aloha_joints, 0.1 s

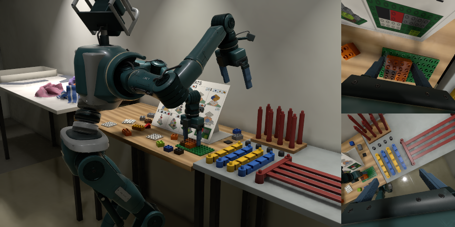R joints 109 93 -70 110 -83 108 -162, 348 -470 365, 34 0 -94, 0 -100 0, 110. L joints 83 -9 -108 77 86 -71 102, 383 -124 26, 1 -1 -100, 24 -97 1, 72. Torso joints 338. Base. Camera -401 -1376 584, 45 85 -28, 88 -47 -1
[1.445, -0.159, -1.890, 1.340, 1.508, -1.246, 1.773, 0.66, 1.900, 1.629, -1.227, 1.928, -1.453, 1.881, -2.824, 1.00, 0.338, 0.000, 0.000, 0.000]

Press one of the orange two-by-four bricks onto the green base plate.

[1.446, -0.158, -1.888, 1.342, 1.508, -1.246, 1.773, 0.70, 1.900, 1.630, -1.227, 1.929, -1.453, 1.880, -2.824, 1.00, 0.338, 0.000, 0.000, 0.000]
